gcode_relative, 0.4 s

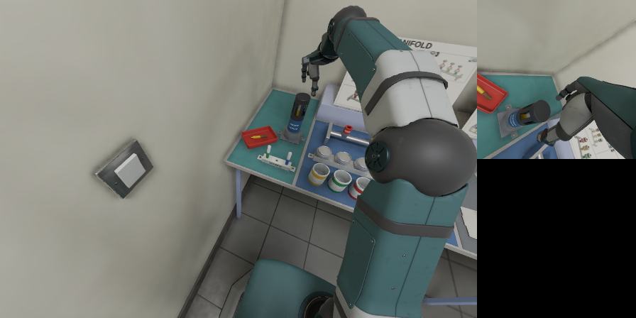R 671 241 276, 9 -13 -99, 84 54 0, 51, tips 15 1 124, 15 92 125, 6 43 74. Base. Camera 9 206 616, 57 27 -78, 43 -90 0

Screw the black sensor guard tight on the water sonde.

G91 G1 X-36.2 Y-14.6 Z26.4
